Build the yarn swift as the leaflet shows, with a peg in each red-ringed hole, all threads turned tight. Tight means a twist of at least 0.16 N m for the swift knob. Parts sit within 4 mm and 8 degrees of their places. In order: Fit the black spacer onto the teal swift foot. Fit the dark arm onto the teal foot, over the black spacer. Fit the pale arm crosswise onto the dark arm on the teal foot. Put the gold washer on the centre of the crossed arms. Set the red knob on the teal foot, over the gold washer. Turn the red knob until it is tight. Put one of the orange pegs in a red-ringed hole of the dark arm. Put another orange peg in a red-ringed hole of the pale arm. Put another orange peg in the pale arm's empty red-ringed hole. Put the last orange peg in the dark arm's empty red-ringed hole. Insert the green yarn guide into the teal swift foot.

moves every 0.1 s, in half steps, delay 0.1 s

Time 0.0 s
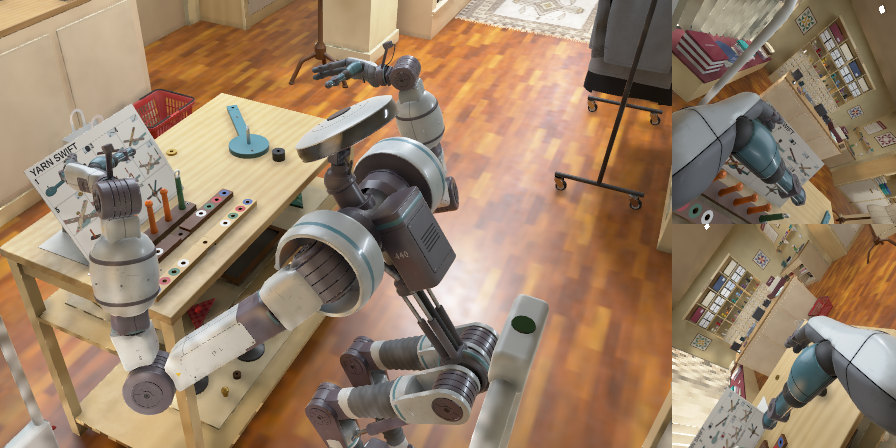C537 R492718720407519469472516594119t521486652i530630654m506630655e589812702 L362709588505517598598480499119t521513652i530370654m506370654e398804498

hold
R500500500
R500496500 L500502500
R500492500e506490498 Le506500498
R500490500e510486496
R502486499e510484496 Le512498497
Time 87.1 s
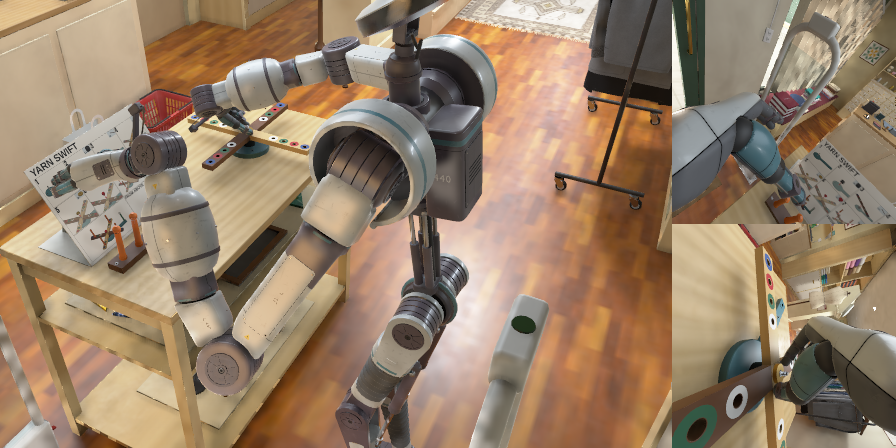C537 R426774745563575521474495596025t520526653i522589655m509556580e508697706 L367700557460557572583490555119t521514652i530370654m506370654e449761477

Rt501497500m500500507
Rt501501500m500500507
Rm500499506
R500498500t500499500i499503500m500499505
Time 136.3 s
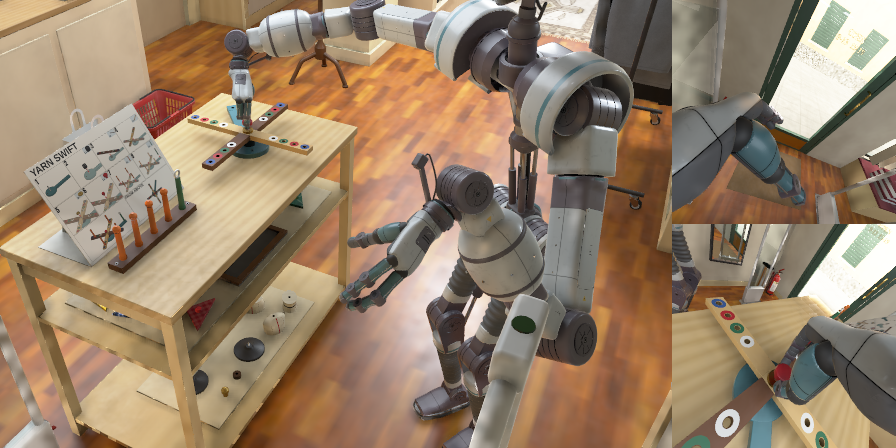C537 R427769745500600497486497401015t521533653i523582655m509554581e533679771 L511700479418557511507490599119t521514652i530370654m506370654e624761497

R501500502496538501500t504522494i504478493m500501498
hold
Rt504521495i503479494m500501499
hold
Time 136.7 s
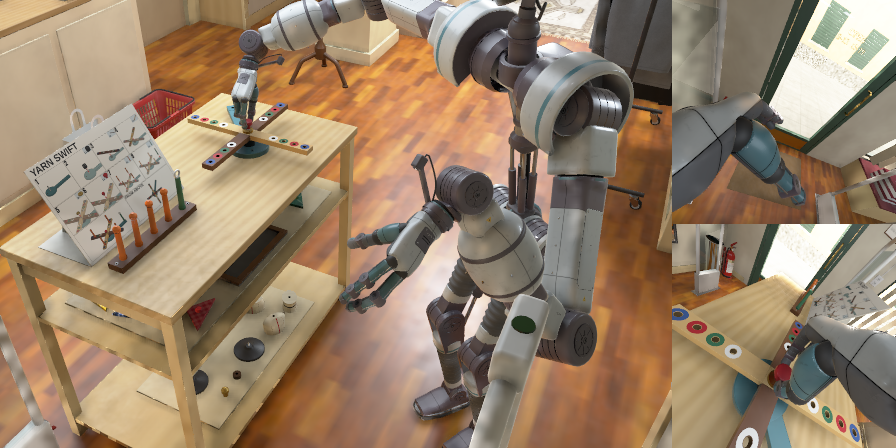C537 R427769745499600495464495407015t520533653i524582655m509555579e535672773 L511700479418557511506489599119t521514652i530370654m506370654e624761497

Rt503519495i502482494
Rt501508498i501491498
R500500500500498500500t500499500i501500500
R500500500500492500500i501500500
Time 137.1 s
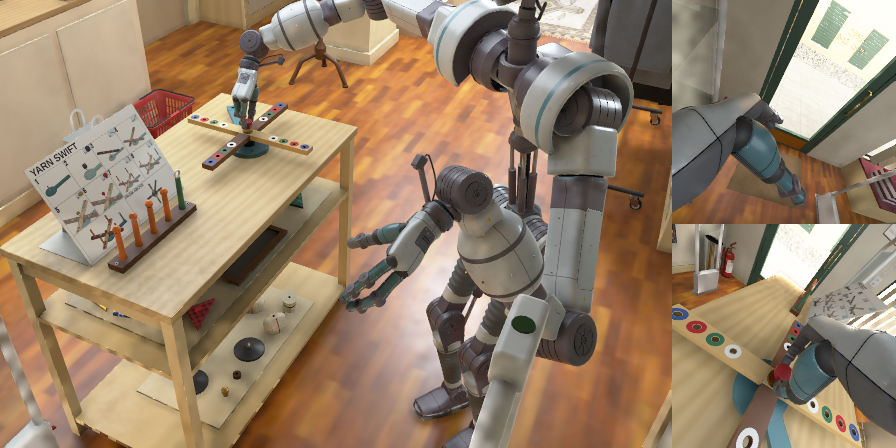C537 R427769745499600495464495407016t521532653i523583655m509556578e536672773 L511700479418557511506490599119t521514652i530370654m506370654e624761497

R501500502500484500500t500499500i501500500
R499502503500468500500i500500499
R498502501500448500500t500498500i500501500e463572471
R497502499502430499500t500496500i499504500m500499502
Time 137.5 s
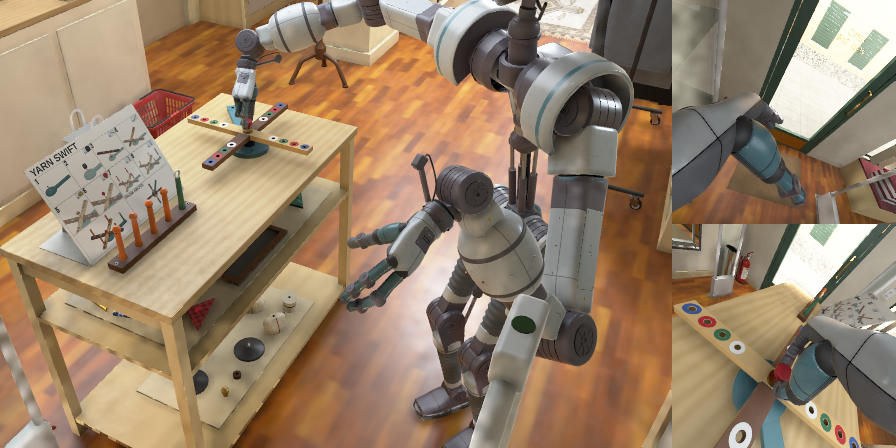C537 R427769745499600495480495402019t521531653i523585655m509556578e534677772 L511700479418557511506490599119t521514652i530370654m506370654e624761497

R497500499502420499500i499505500m500499507
R499502498501418497500m500498509
R499500498503418497500i500501500m500499509
R499498496503416497500t501499500m500500507
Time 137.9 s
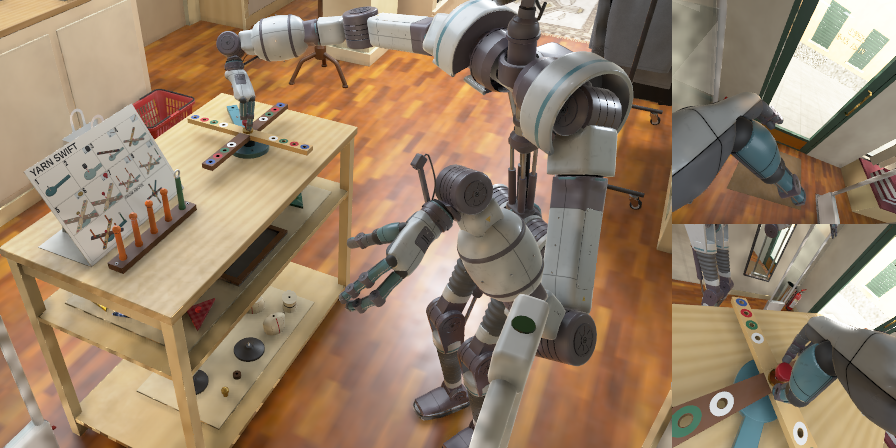C537 R427769746500600494533494406024t521527653i522590655m509554586e522693761 L510700479419557511506490599119t521514652i530370654m506370654e624761497

R499498496503416497500i500499500m500501505
R499498496504428499500
R499498498504442499500e465494469
R501500502504464499500
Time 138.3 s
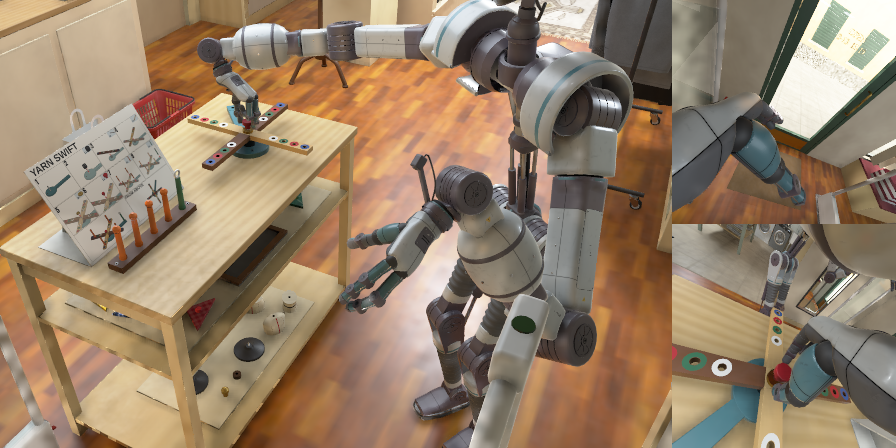C537 R427769745503600496580495440025t521527653i522589655m509554592e508698747 L510700479418557511506490599119t521514652i530370654m506370654e624761497

hold
hold
hold
hold
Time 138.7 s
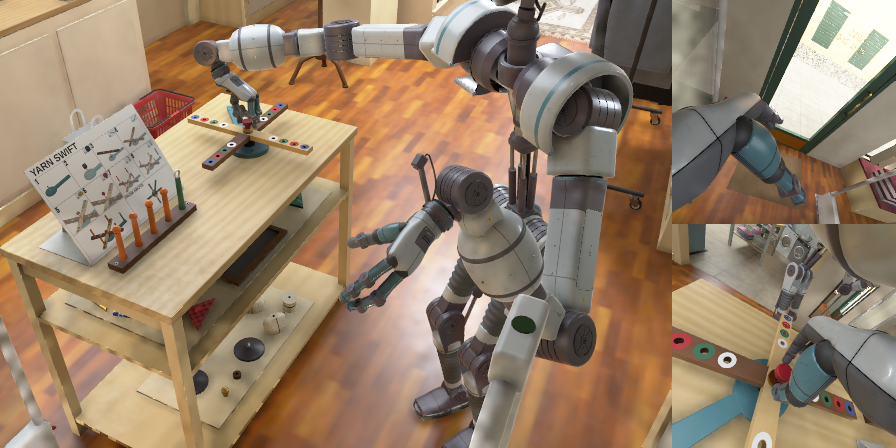C537 R427769745504600497583495445025t521527653i522589655m509554592e507697746 L511700479418557511506490599119t521514652i530370654m506370654e623761497

hold
Rt500502500i500498500
Rt500504500i500495500
Ri500495500
Rt500503500i500495500
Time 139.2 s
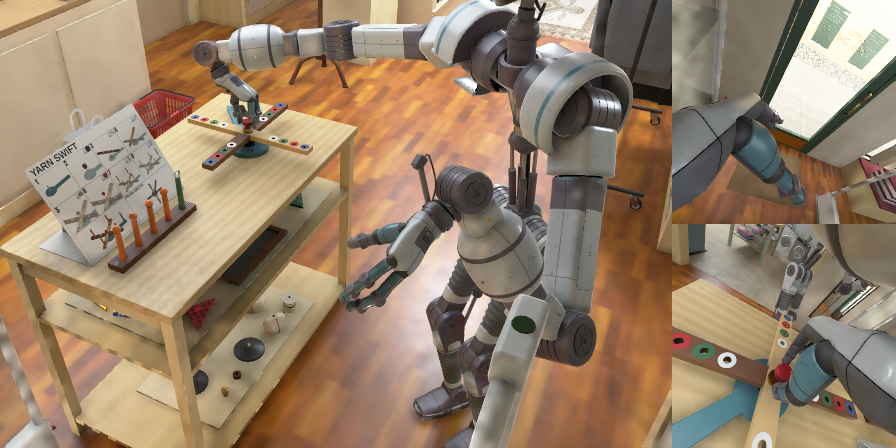C537 R427769745504600497583496445020t522530653i523585655m509554592e507697746 L511700479418557511506490599119t521514652i530370654m506370654e623761497

Rt500503500i500498500
Ri500500499
R500500500t500499500i501497499
Rt501509498i502487497m500500498
Rt501519496i503478495m500499496
Rt502524493i504474492
R500500500500504500500m500500496
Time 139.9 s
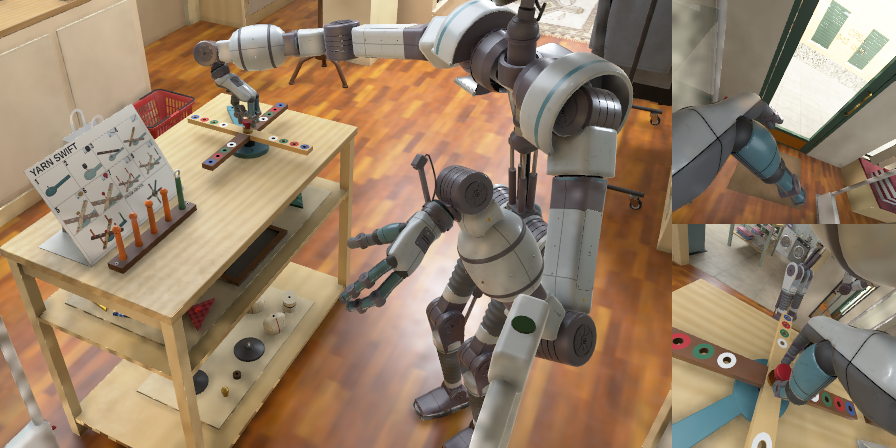C537 R427769745504600497583496445016t522532653i523582654m509554590e507697746 L511700479418557511506490599119t521514652i530370654m506370654e623761497

R498500501500520500500t502524493i504475492m500500496
R498500501500540500500m500500496
R501500502498566501500m500500496e537488542
R501500502499584503500m500500496
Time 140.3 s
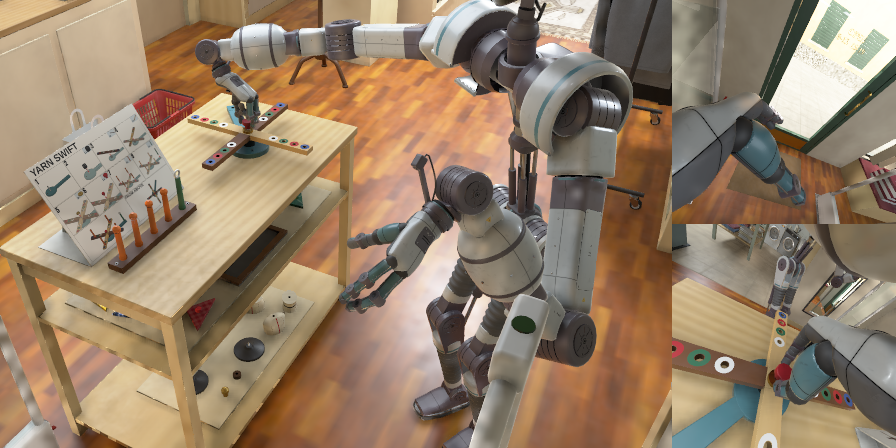C537 R427769745504600497571496430014t521533653i523582654m509554585e511697750 L511700479418557511507489599119t521514652i530370654m506370654e624761497

R501502502499594503500
R501500502498596501500m500501497
R499500503498596501500
R499500503497590503500
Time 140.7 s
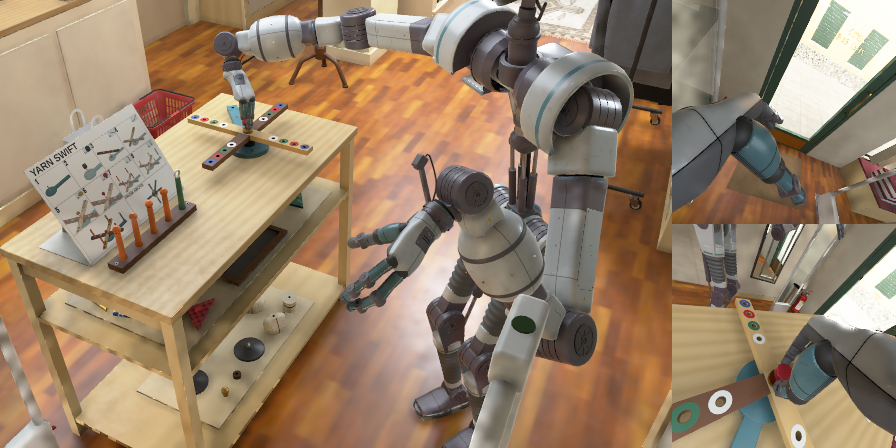C537 R427769745502600496515496401015t520533653i523582654m509555581e526688765 L511700479418557511507489599119t521514652i530370654m506370654e624761497

R501500502497572503500t504523494i504476493m500501498
R501500502499550503500
R499500503499526503500
Rt504521494i503478493
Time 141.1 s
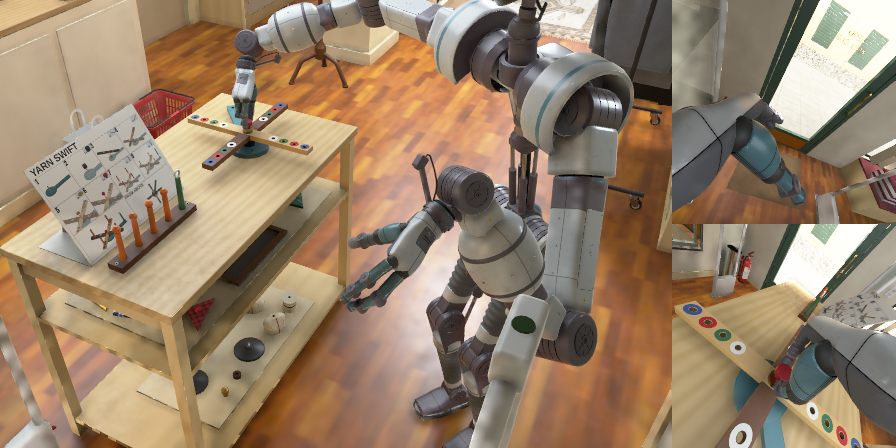C537 R428769745500600496473496404015t520533653i523582655m509556579e534676772 L511700479418557511507489599119t521514652i530370654m506370654e624761497

Rt504520495i503480494
Rt503519495i503481494
Rt502512497i502487497
R501502502500498500500t500503499i500497499
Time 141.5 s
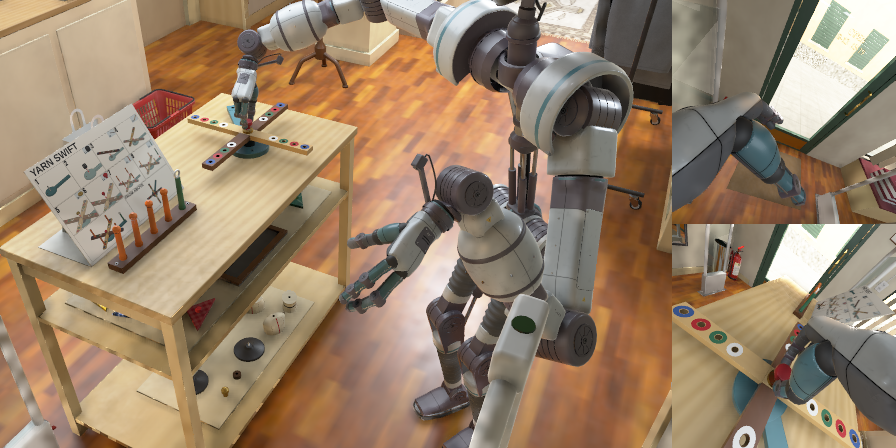C537 R427769745499600495469495405016t522532653i524582655m509556578e535674773 L511700479418557511506490599119t521514652i530370654m506370654e624761497

R501502502500494500500t500499500i499500500
R500502500500488500500
R498502501500478500500t500499500i500499500
R498502501499458498500t499499500i500500499e467556474
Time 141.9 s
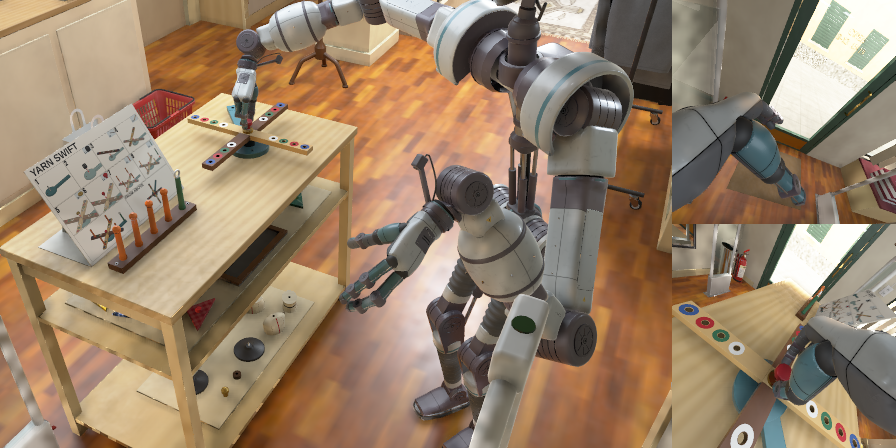C537 R427769745499600495477495403019t522531653i523584655m509556578e533677772 L511700479418557511507490599119t521514652i530370654m506370654e624761497

R498500501501436497500t499496500i500503500
R497500499502418499500t500495500i500505499m500499505
R497502497501408497500t500497500m500499507
R499502496501402497500m500500507
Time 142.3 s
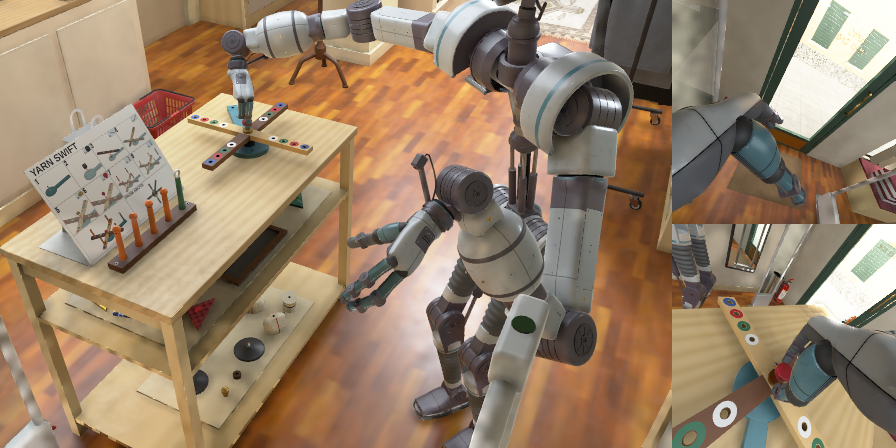C537 R427769746500600494528495404025t521527653i522589654m509555583e521692761 L511700479419557511506490599119t521514652i530370654m506370654e624761497

R498500494503400497500i499500500m499500508
R499498496504414499500m499500507
R500496496504438499500m500499505
R502498499504464499500m500500502
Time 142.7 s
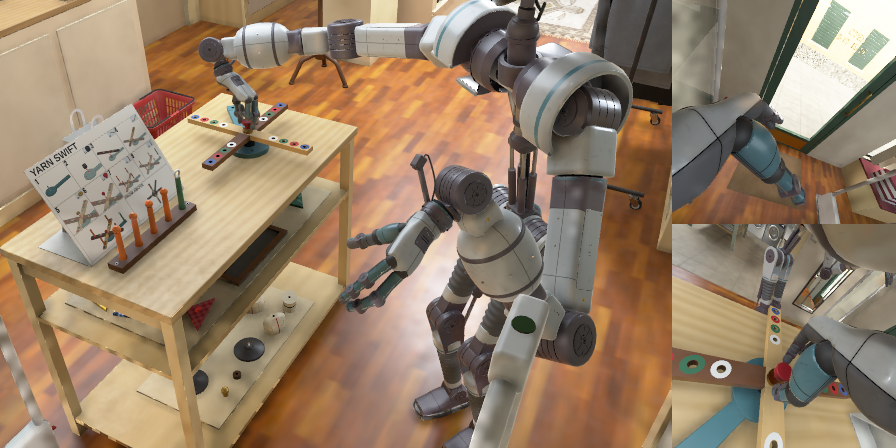C537 R427769745502600495574495433025t521527653i522590654m508554591e510698749 L510700479419557511506490599119t521514652i530370654m506370654e624761497

Rm500500502
hold
hold
hold
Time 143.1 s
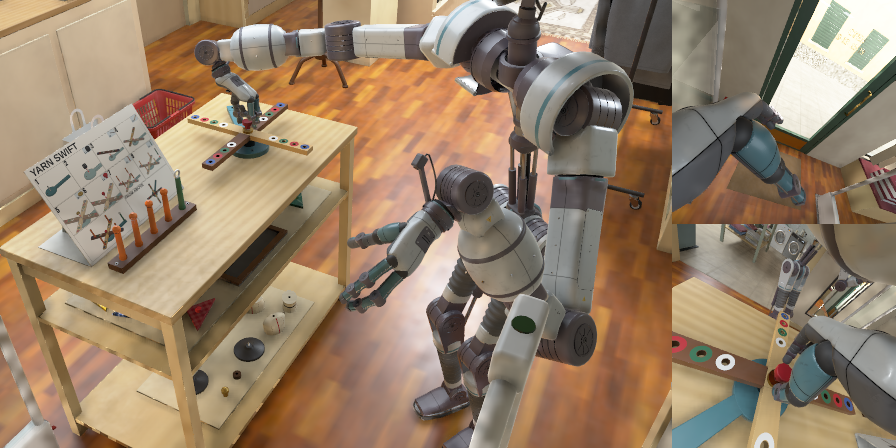C537 R427769745503600497581496441025t521527653i522590654m508554593e508698747 L511700479418557511506490599119t521514652i530370654m506370654e624761497

R500500500
Rt500502500i500499500
Rt500504500i500495500
Ri501492500
Rt500504500i500496500
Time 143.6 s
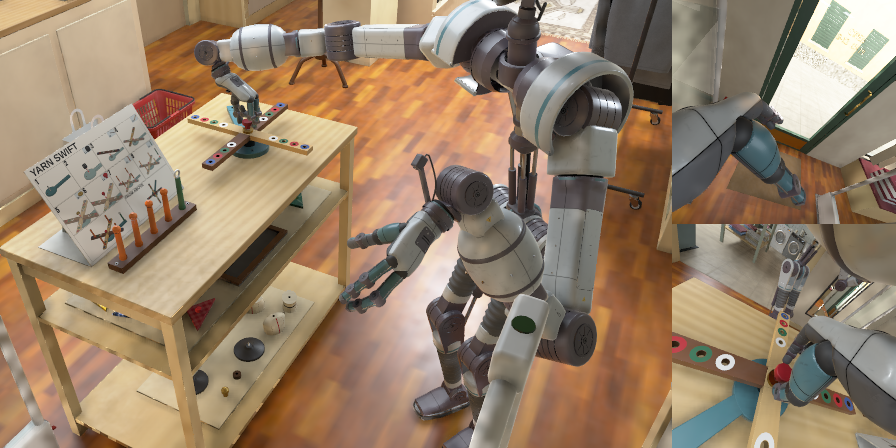C537 R427769745503600497581496441022t521528653i522589654m508554593e507698747 L511700479418557511506490599119t521514652i530370654m506370654e624761497

Rt500503500i500496500
Rt500498500i500501500
Rt500506499i501493499m500500499
Rt501516496i502483496m500500496
Rt502525493i504475492
Rm500500496
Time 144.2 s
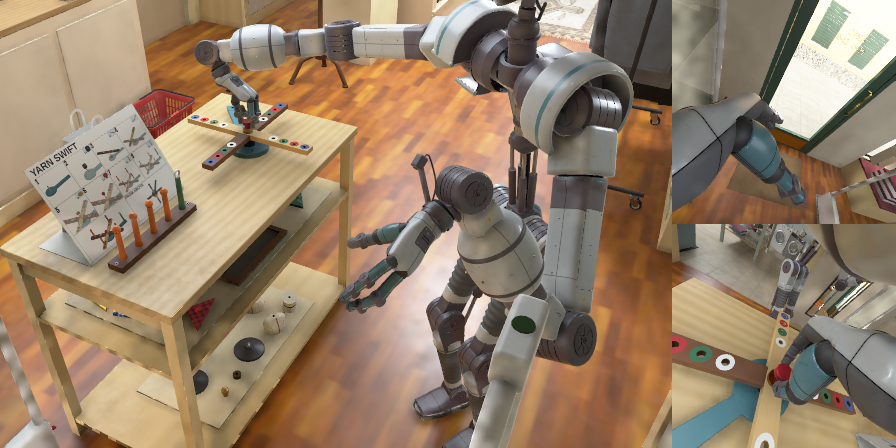C537 R427769745503600497581496441015t521532653i523583654m509554590e507698747 L511700479418557511506490599119t521514652i530370654m506370654e624761497

R500500500500506500500t502524493i504476492m500500496
R500500500500522500500m500500496
R501500502500542500500m500500496
R501500502500564500500t503524493m500500496
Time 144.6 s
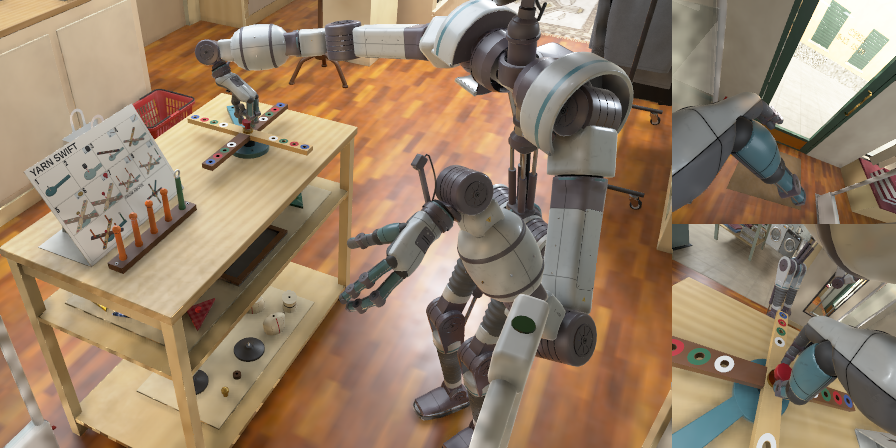C537 R427769745503600497574496433015t521533653i523582654m509554586e510698749 L511700479418557511507489599119t521514652i530370654m506370654e624761497

R501500502498578501500
R501500502499584503500t504524493m500500496
R501500502499584503500e576452576
R501500502499584503500
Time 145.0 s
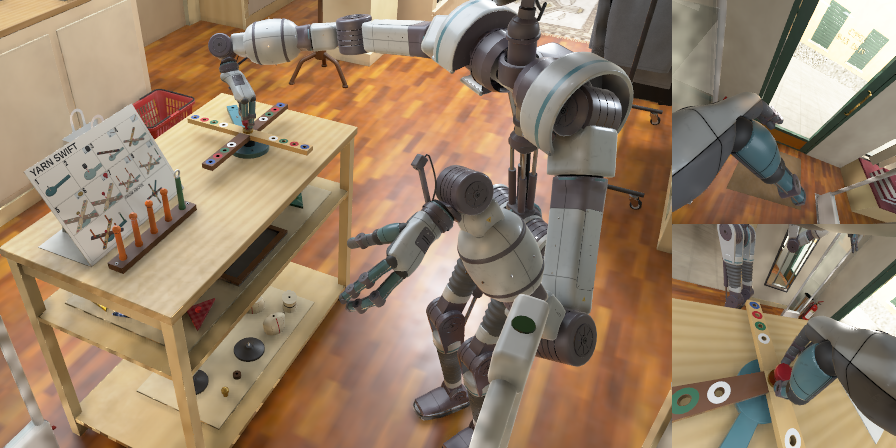C537 R427769745502600497530496405015t520533653i523582654m509554581e523693762 L511700479418557511507489599119t521514652i530370654m506370654e624761497

R501500502497580503500m500501498
R501500502497566503500
R501500502496546501500
R501500502498522501500
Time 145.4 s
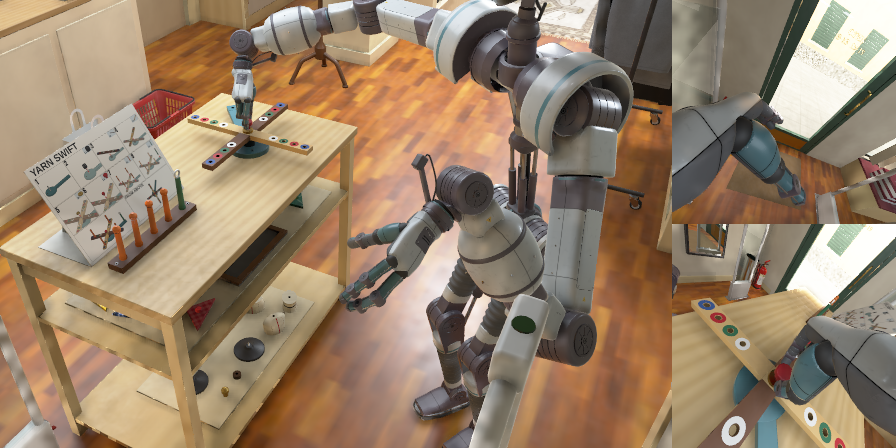C537 R427769745500600496484496401015t520533653i523582654m509555579e532681770 L511700479418557511507489599119t521514652i530370654m506370654e624761497

hold
hold
hold
Rt503515497i502486497
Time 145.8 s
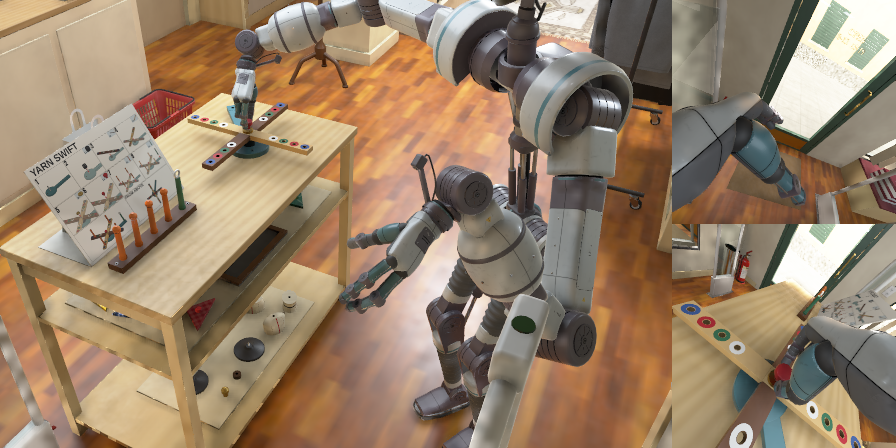C537 R427769745499600495475495403015t520533653i523582654m509555578e534677772 L511700479418557511506490599119t521514652i530370654m506370654e624761497

R498500501500496500500t500502500i500497500
R498500501500490500500t500499500i500501500
R500502500500480500500
R498502501500462500500t500499499i500500499
R498500501500442500500t500499500
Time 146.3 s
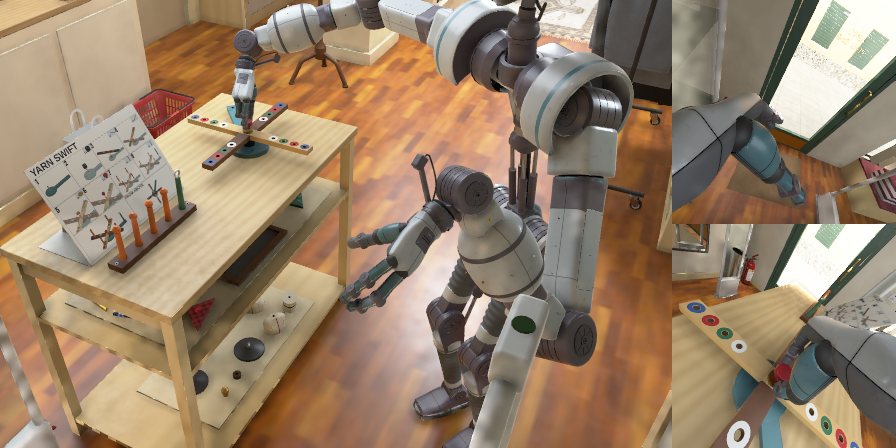C537 R428769745499600495481495402018t520531653i523585655m509555578e533680771 L511700479418557511507490599119t521514652i530370654m506370654e624761497

R497502499500426500500t500496500i500502500
R497502499501418497500
R499502498503412497500i500502500
R499498496503410497500
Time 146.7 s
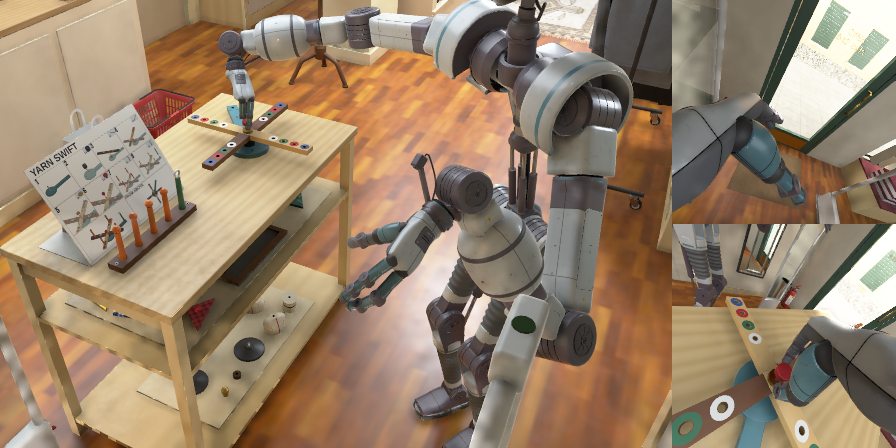C537 R427769746501600494535494407023t520528653i523587654m509555578e518698756 L511700479419557511506490599119t521514652i530370654m506370654e623761497

R499496496504422499500m500499503
R499498496504440499500m500500507
R502500499504464499500t501499500i500501500m500500507
R502500499m500500508
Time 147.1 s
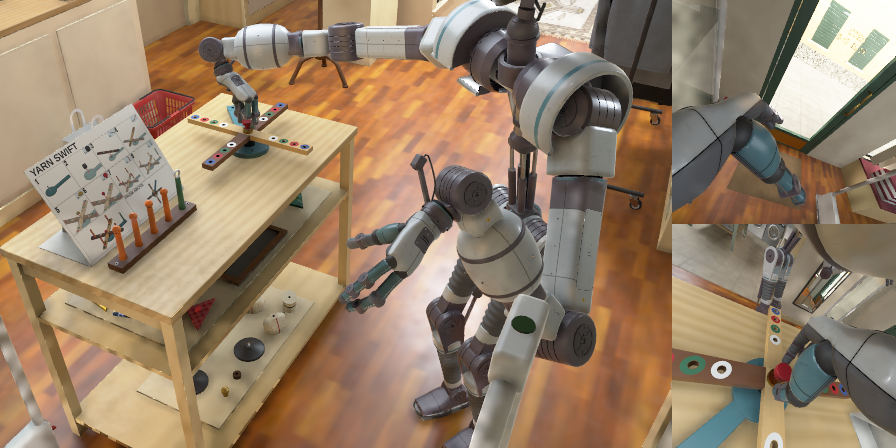C537 R427769745502600496573496432023t520527653i523588654m509555582e510700748 L510700479419557511506490599119t521514652i530370654m506370654e623761497

Rt501499501m500500507
Rm500500506
Rm500500504
Rt500504500i500497500
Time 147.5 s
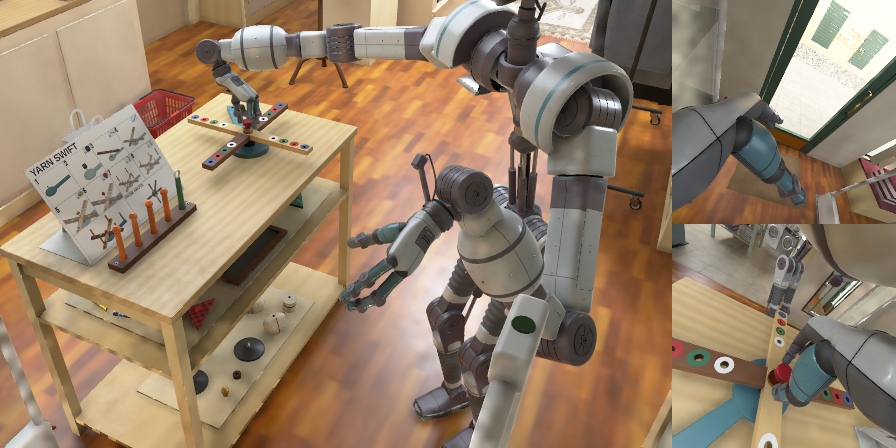C537 R427769745503600497578496437025t521526653i523589654m509555592e508700747 L511700479418557511506490599119t521514652i530370654m506370654e624761497

Rt500506500i500494501
Rt500506500i500497501
Rt500505500i500496500
Rt500503499i500496499
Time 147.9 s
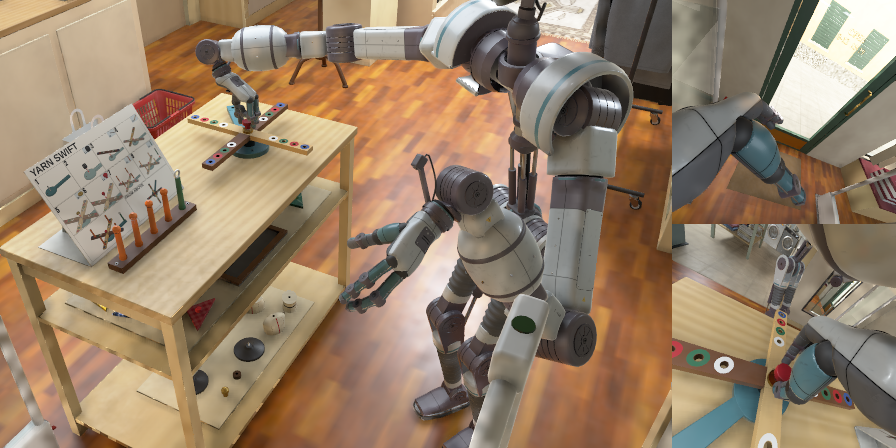C537 R427769745503600497578496437019t521531654i523585655m509554593e508700747 L511700479418557511506490599119t521514652i530370654m506370654e624761497

Rt501512497i502486497m500500497
R500500500t502521494i503478494m500499496
Rt503526493i504474492
R500500500500514500500t503525493i504476492m500500496e504492509
R500500500500532500500i504476492m500500496
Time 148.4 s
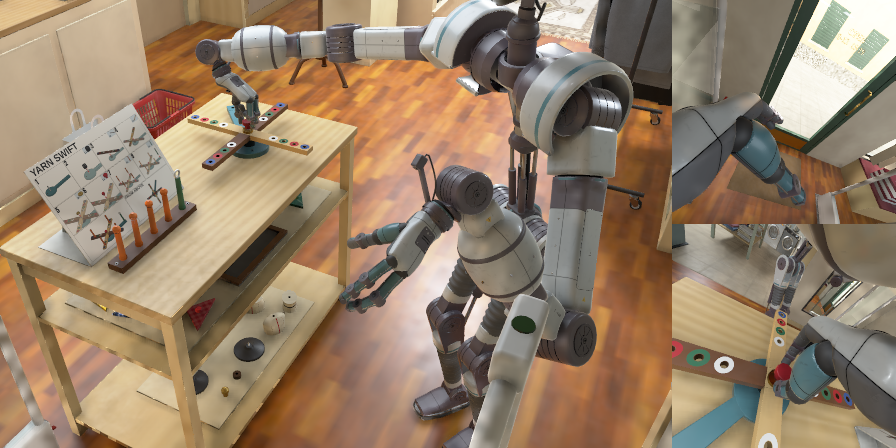C537 R427769745503600497578496437015t521533653i523582655m509554589e508700747 L511700479418557511506490599119t521514652i530370654m506370654e624761497

R501500502500554500500t503523493i504477493m500500496
R501500502498572501500t502522494i503478494m500500496
R501500504498580501500i503479494m500500496
R501500504499582503500t502521495i503480494m500500496
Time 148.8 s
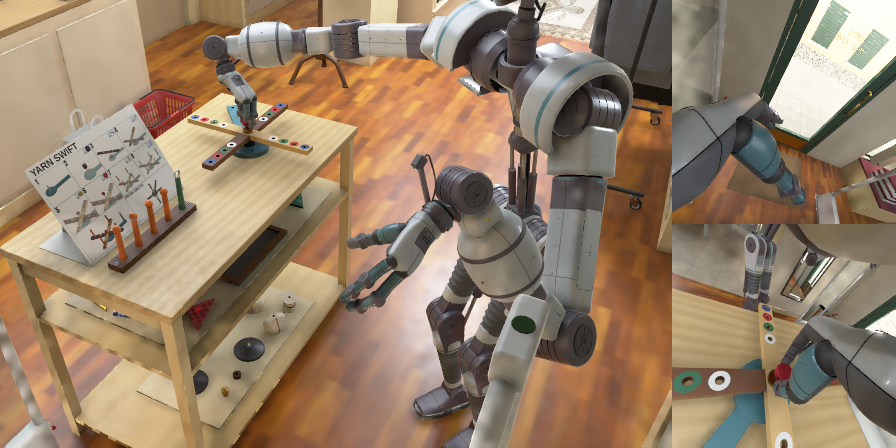C537 R427769745503600497552496415015t521533653i523582655m509554584e514698753 L511700479418557511507489599119t521514652i530370654m506370654e624761497

R501500502499582503500t503519495i503480494m500500497e578430575
R501500502497584503500i503481494m500501497
R501500502497574503500t503518495i503482495
R501500502499558503500m500502499
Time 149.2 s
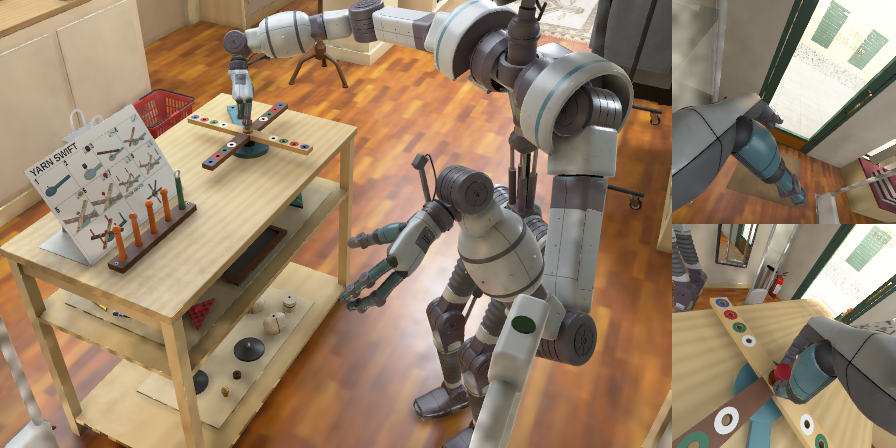C537 R427769745500600496490496401015t521533653i523583655m509555579e532682770 L511700479418557511507490599119t521514652i530370654m506370654e624761497

R501500502499536503500i503481495
Rt503519495
R500500500498504501500
R500500500
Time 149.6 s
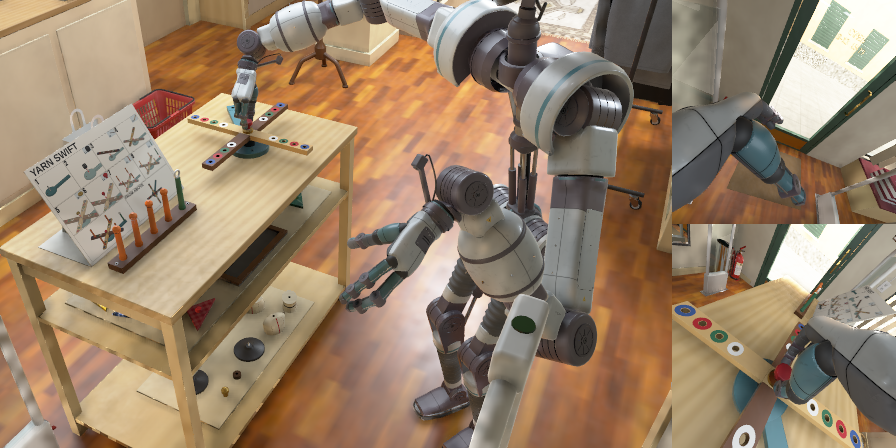C537 R427769745499600496470496405016t521533653i523583655m509556579e535675772 L511700479418557511506489599119t521514652i530370654m506370654e624761497

hold
Rt503517496i502483495
Rt502508498i501492498
R500500500500496500500t500499500i501500500
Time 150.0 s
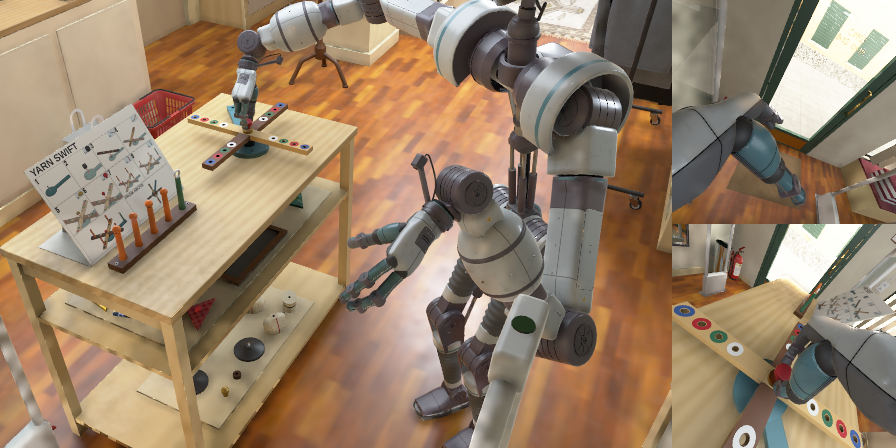C537 R427769745499600495469495405016t521533653i523583655m509556579e535675772 L511700479418557511506490599119t521514652i530370654m506370654e624761497

R500500500500490500500i500501500
R500500500500484500500t500499500
R501500502500468500500i500501500
R498500501500448500500t500498500i500501500
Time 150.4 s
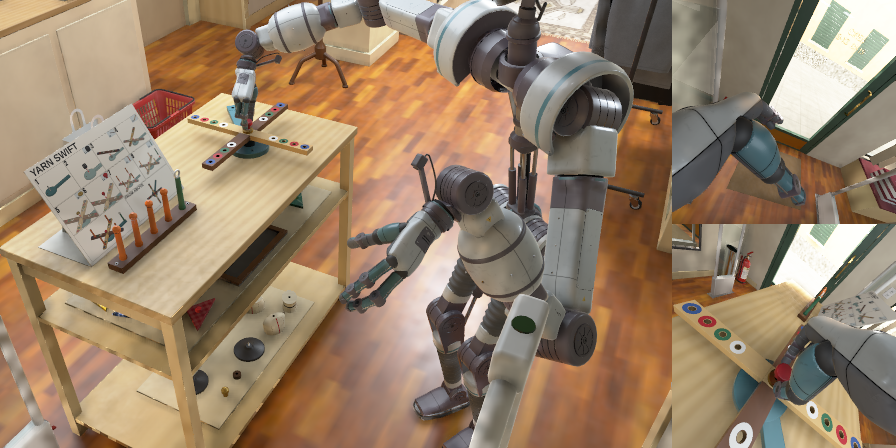C537 R428769745499600495478495403019t521531653i523585655m509556579e534677772 L511700479418557511507490599119t521514652i530370654m506370654e624761497

R497502499502432499500t500495500i499505500m500499502
R497502499501426497500t500496500m500499507
R499502498501422497500m500500507
R499500496501416497500t501499500i500500499m500500507
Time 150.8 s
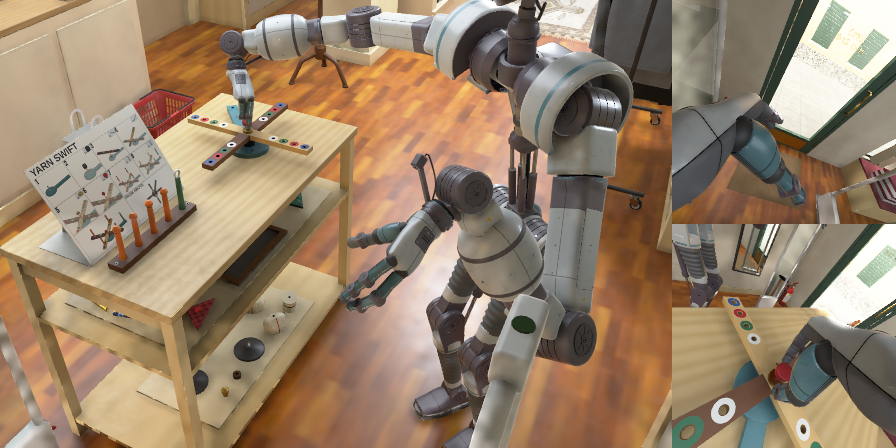C537 R427769746501600494531494405025t521527653i522590655m509555585e521696760 L510700479419557511506490599119t521514652i530370654m506370654e624761497

R499498496504412499500t501500500m500500507
R499498496504424499500m500499506
R499498498504442499500
R500500500503468497500
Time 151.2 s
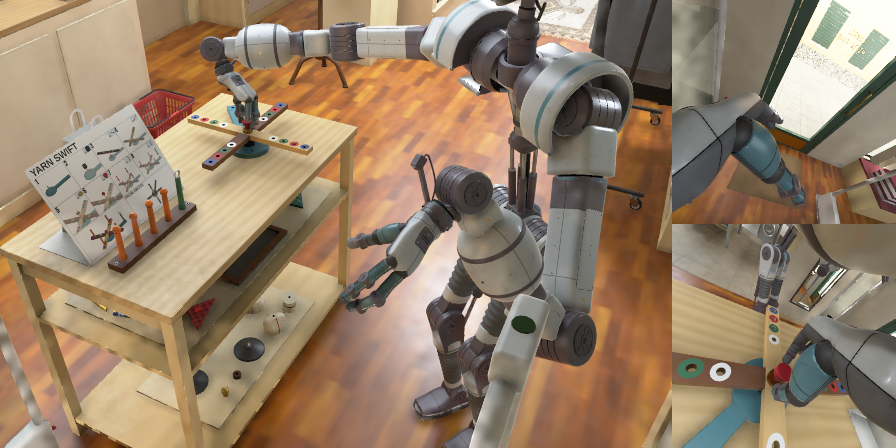C537 R427769745502600495574495433024t521527653i522589654m509554592e510700748 L510700479419557511506490599119t521514652i530370654m506370654e624761497

hold
hold
hold
Rt500501500i499501500
Rt500504500i500497500
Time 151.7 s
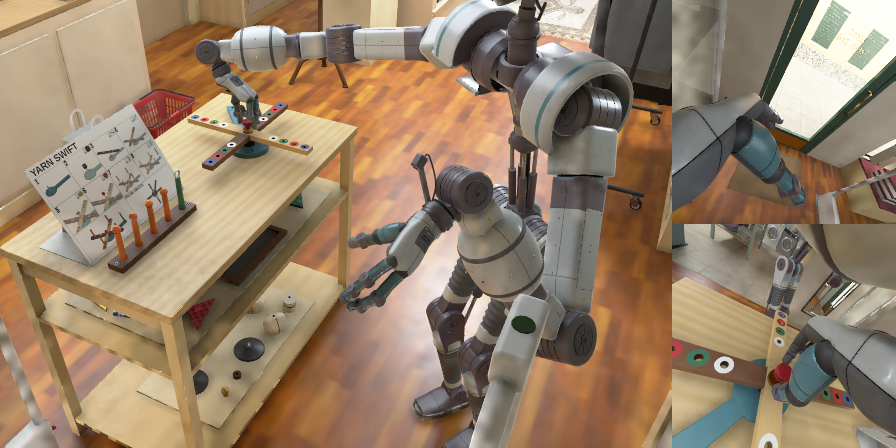C537 R427769745504600497578495437024t521527653i522589654m509554592e508700746 L511700479418557511506490599119t521514652i530370654m506370654e624761497

Ri500494500
Rt500504500i501491500
Rt500503500i500497500
R500500500500498500500t500501500
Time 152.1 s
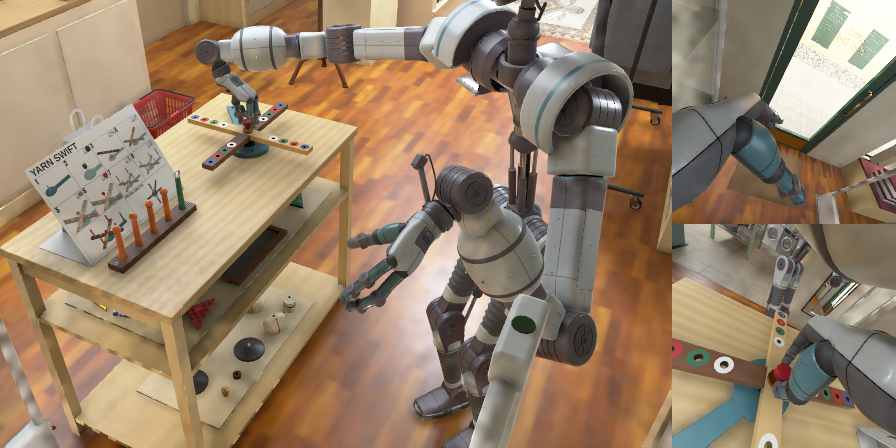C537 R427769745504600497577495437018t522531653i523584655m509554592e508700746 L511700479418557511506490599119t521514652i530370654m506370654e624761497

Rt501511498i502490498m500500498
Rt502520495i503481495m500499496
R500500500500502500500t502524493i504477493
R501500502500516500500t502525493i504476493m500500496
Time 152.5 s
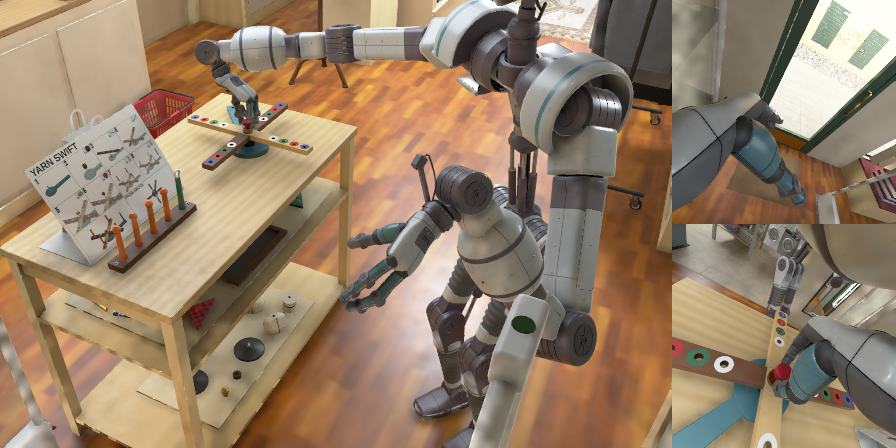C537 R427769745504600497578495438015t522533653i523583654m509554590e508700746 L511700479418557511506490599119t521514652i530370654m506370654e624761497

R501500502501534502500m500500496
R501500502501556502500m500500496e538490543
R501500502500572500500t504524493m500500496
R501500502498582501500
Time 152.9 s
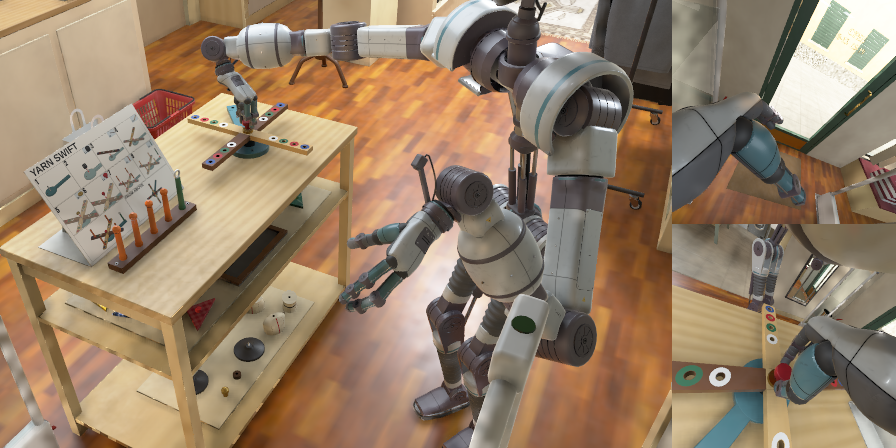C537 R427769745503600497557496418014t520533653i524582654m509554585e512700750 L511700479418557511507489599119t521514652i530370654m506370654e624761497

R501500502499582503500t505524493m500500496e579452577
R501500502499582503500
R501500502499580503500t505523493i502478493m500501497
R501500502497572503500
